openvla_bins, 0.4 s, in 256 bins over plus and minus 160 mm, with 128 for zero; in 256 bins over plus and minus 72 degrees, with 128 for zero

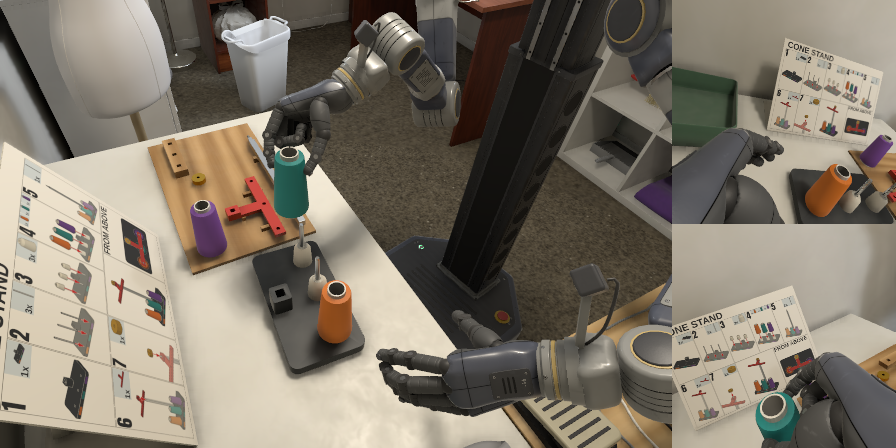R -68 -91 657, -22 98 -4, -97 -21 15, 26, tips 15 18 124, 15 73 125, 7 45 63, -10 42 56, -22 42 51. L 110 142 551, -45 -12 89, 85 -36 38, 96, tips 15 12 123, 21 -106 124, 4 -106 125, -13 -107 122, -28 -104 102. Base. Camera 663, 3 -69 -72

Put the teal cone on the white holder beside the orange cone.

158 171 106 128 125 124 28 128 128 128 128 128 128 128 128 128 128 128 128 128 128 128 128 128 128 128 128 128 255 128 128 128 128 128 128 128 128 128 128 128 128 128 128 128 128 128 128
